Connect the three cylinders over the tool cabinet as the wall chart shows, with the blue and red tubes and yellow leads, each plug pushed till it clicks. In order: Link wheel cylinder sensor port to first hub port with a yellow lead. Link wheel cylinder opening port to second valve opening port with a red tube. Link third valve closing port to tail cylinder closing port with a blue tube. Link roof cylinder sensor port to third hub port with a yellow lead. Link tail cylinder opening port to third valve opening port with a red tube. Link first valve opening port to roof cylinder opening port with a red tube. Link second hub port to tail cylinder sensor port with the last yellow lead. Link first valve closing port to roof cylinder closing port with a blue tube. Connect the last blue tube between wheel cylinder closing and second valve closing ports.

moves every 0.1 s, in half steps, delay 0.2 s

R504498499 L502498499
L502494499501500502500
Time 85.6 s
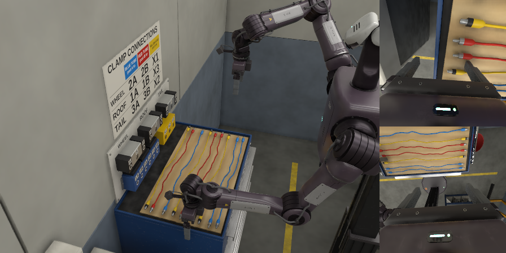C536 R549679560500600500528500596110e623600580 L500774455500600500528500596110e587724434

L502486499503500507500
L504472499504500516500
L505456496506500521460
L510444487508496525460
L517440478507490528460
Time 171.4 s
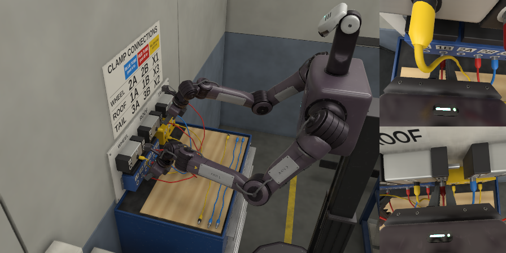C536 R470727565453587515530500595012e580705572 L452758507444581517530500595012e557715447

R480496508 L478492509
R476496510 L473492509
R478498509 L471494509
hold
hold
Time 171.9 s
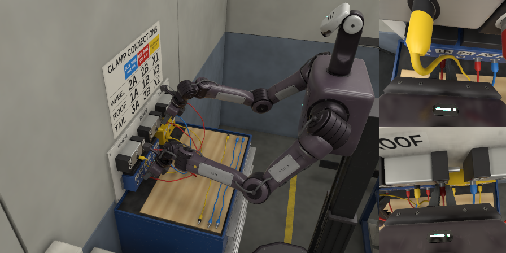C536 R468727566452586516530499595012e578703572 L450757507443580517530501595012e556713448

hold
R491498506 L491496504
R499498503501500502512 L498498501500500500512
R501500504 L500498500
hold
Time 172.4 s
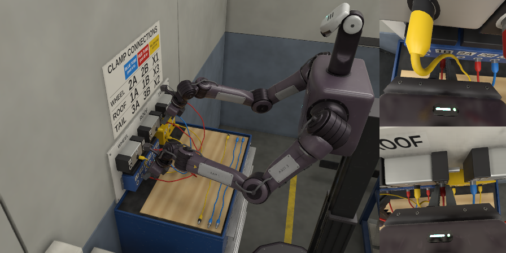C536 R468727566452586516530500595012e578703572 L450757507443580517530501595012e556713448

hold
R504496500500500500500
hold
R507496497 L504496499
R512496497 L509494496
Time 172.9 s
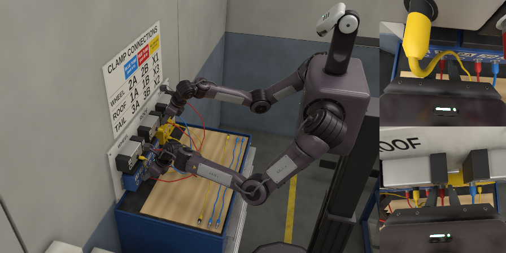C536 R468727566452586516530499595024e579704573 L450758507442580517530501595024e556714447

R519494494 L517490495e500498494
R533488491500502500500 L536486488
R547484488500504500500 L559482481499496498500
R559486485500508500500 L582482473499492498500
R560490484500512500500 L595484468499490498500
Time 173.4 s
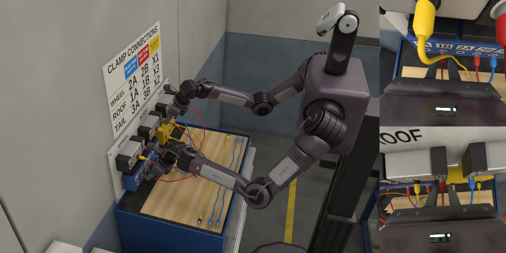C536 R473726565452586516531499595024e581706572 L455756505443580517529501596024e559715444

R559494485500514500500 L600488464500488500500
R558496488500514500500 L598490465500486500500
R557500492500516500500 L594492466499484498500
R558504498500518500500 L586492467499480498500
R558518511499524498500 L569498468499476498500
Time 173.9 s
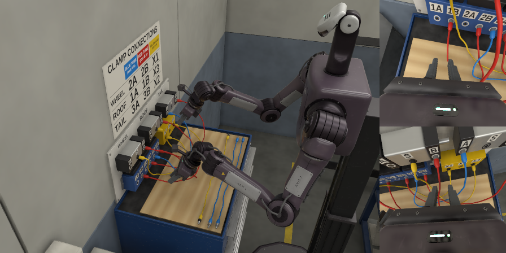C536 R488724560454586522542500591024e590714571 L480752496441580511519500598024e576722432

R561532523499530498500 L549502467499470498500
R562542535500534500500e540516529 L535506469499466498500
R562548542500536500500e543514532 L526506472499464498500
R563550544499536498500 L524508473499462498500
R564548541499536498500 L525508471499464498500
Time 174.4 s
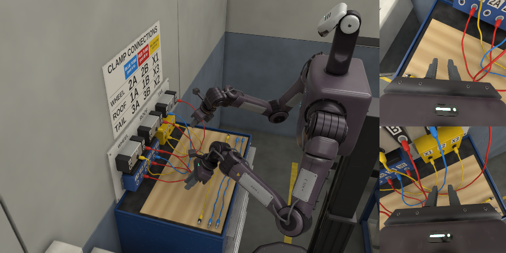C536 R505731566461586533565500576024e601720576 L495752487442581495492500600024e581719419

R565546538500536500500 L524508469499464498500
R563546539500536500500 L523506471500464500500
R559544539498536501500 L521510472500462500500
R555540536500538500500 L519514473500462500500
R550538534500538500500 L517518474502464499500
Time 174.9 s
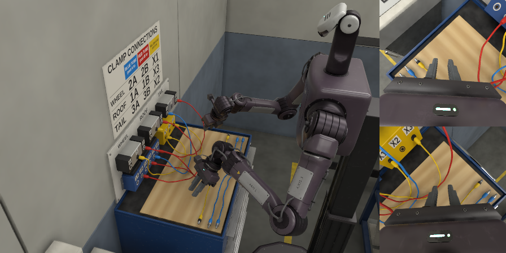C536 R521745577475586544587500550024e614722586 L501754479448582476458500591024e575714415

R548536533500536500500 L515518472500464500500
R549534532500536500500 L516518474500464500500
R549534532500536500500 L516518474500464500500
R549536532500536500500 L516518474500464500500
R548534533500536500500 L516518474500464500500
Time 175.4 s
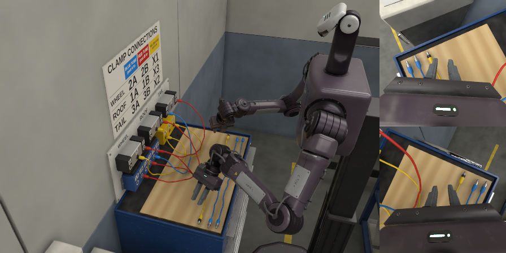C536 R535755586491586549599500516024e622721592 L505760472459582459429500571024e572714416

R545532531500536500500 L514518475500464500500
R542530528500532500500 L513516478500468500500
R532522521500524500500 L510512483500476500500
R522512513500514500500 L508506488500486500500
R512506504500506500500 L504502494500494500500
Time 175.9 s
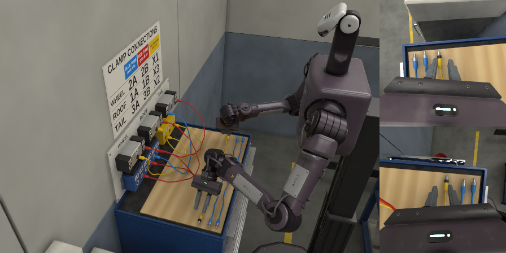C536 R546765594508587549599500484024e628721593 L508765466474582449411500545024e572715419

R504500500500502500500
hold
L503498501500500500500
R500500500 L502500499
R501510504 L501510497
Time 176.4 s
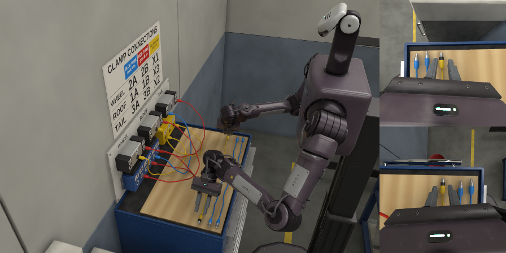C536 R548766595510587549598500480024e630721594 L508765464477582447409500541024e572715419

R501522508 L500522496
R502526506 L502528499
R503526501 L502526499
R502522499 L502522499
R502518499 L504516499
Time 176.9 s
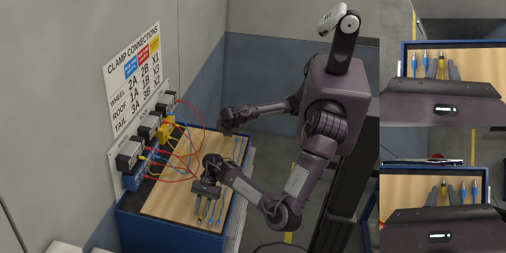C536 R548770596510587549598500480024e630721594 L508770464477582447409500540024e573716420

L504508499
hold
hold
R502504499500500500476 L502504499500500500476
hold
hold
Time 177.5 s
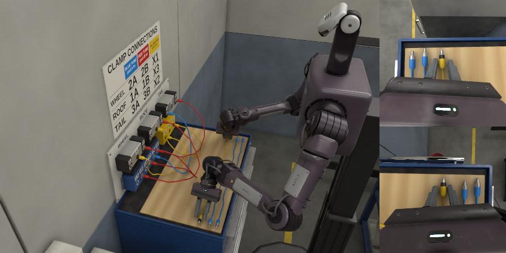C536 R548773596510586549598500480025e630721593 L508773464477582447409500540024e573716420

hold
hold
hold
R500502500 L500502500
R499496498500496500500 L501496502500504500500
R497488497500490500500 L500488506500510500500
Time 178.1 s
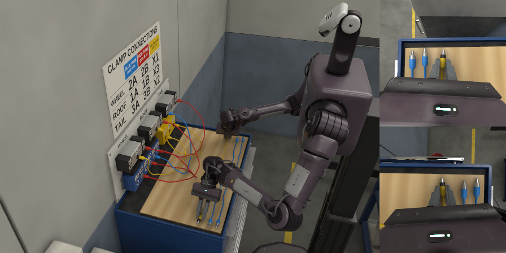C536 R548773596510586549598500480013e629721593 L508773464477582447408500540012e573716421

R493470494500482500500 L503474518503518501500
R490456491500474500500 L507464534504526505500
R484450491500468500500 L511466554506532509500
R476448494500466500500 L513472570506534510500
R470448495500466500500 L512476584509534511500
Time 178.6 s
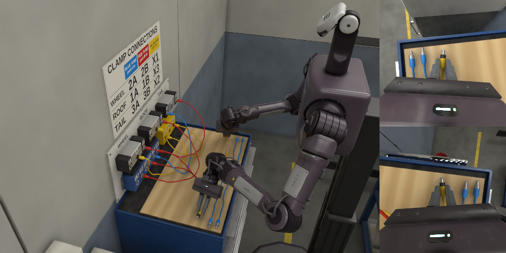C536 R546768595504586550600500493013e631721595 L508769468469582452415498552012e572715418

R468450496500468500500 L512478588511532511500
R469452493500466500500 L514478587513534510500
R469450493500466500500e491508482 L515478586513534510500
R471448492500466500500e488510477 L517476584515534509500
R471448492501466502500e486510476 L515476586515534509500
